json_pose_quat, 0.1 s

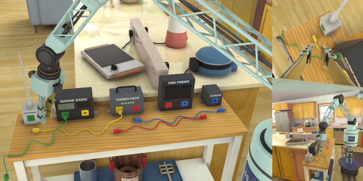R 872 -491 94, 20 -16 -97, -58 -82 1, 28. Base. Camera 694 669 916, -17 -83 -53, -98 19 1
{"arm": {"position": [0.872, -0.491, 0.094], "rotation": [0.044, 0.945, -0.300, 0.121], "gripper": 0.028}, "base": [0.000, 0.000, 0.000]}

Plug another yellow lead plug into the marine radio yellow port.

{"arm": {"position": [0.890, -0.495, 0.093], "rotation": [0.026, 0.972, -0.195, 0.129]}, "base": [0.000, 0.000, -0.001]}
